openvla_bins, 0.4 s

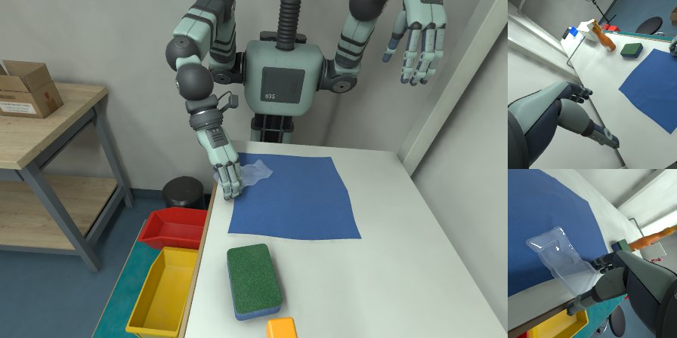R -59 22 543, -5 77 64, 54 56 -63, 80, tips 12 -7 104, 18 85 105, 3 85 105, -10 85 102. L 244 -175 435, -6 75 66, 4 -65 75, 81, tips 13 10 103, 18 -89 104, 3 -89 105, -11 -90 102. Camera 757, 6 -75 -65

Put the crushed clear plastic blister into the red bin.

128 128 128 128 127 129 218 128 129 128 128 123 128 128 123 128 128 123 128 128 128 128 128 128 128 255 128 128 128 128 128 128 128 128 128 128 128 128
